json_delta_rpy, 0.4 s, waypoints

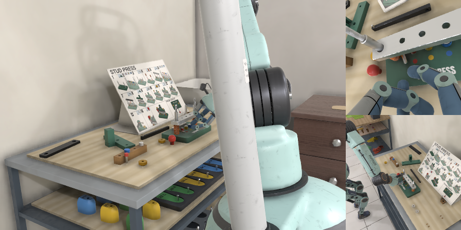R 379 -459 75, 67 25 -70, -46 -60 -66, 23, tips 0 28 102, 13 8 147, -13 7 147. Base. Camera -269 651 441, 54 -81 -25, -84 -55 -3

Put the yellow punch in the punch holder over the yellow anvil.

{"arm": {"position": {"x": 17.5, "y": 5.9, "z": -13.2}, "rotation": {"roll": 15.7, "pitch": 3.7, "yaw": -23.2}, "thumb": {"thumb_x": 0.0, "thumb_y": 0.0, "thumb_z": 0.3}, "index": {"index_x": 0.1, "index_y": 0.0, "index_z": 0.0}, "middle": {"middle_x": 0.2, "middle_y": -0.2, "middle_z": -0.1}}, "base": {"forward": 0.0, "left": -0.1, "turn_left": 0.0}}
